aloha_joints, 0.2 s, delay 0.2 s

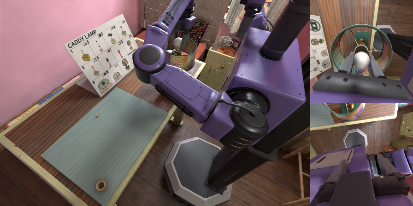R joints 139 51 115 133 109 134 -130, 147 -144 1166, 0 0 -100, 0 -100 0, 94. L joints 98 -4 109 86 -29 -141 -135, 374 -116 1048, 0 0 -100, -98 20 0, 43. Torso joints 680. Base. Camera 175 546 1436, 26 -58 -77, -89 -46 5
[1.703, -0.064, 1.910, 1.495, -0.513, -2.455, -2.364, 0.45, 2.429, 0.895, 2.004, 2.316, 1.904, 2.345, -2.264, 1.00, 0.680, 0.000, 0.000, 0.000]

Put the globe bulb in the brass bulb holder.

[1.700, -0.064, 1.910, 1.495, -0.515, -2.455, -2.386, 0.57, 2.429, 0.896, 2.004, 2.316, 1.904, 2.345, -2.264, 1.00, 0.680, 0.000, 0.000, 0.000]
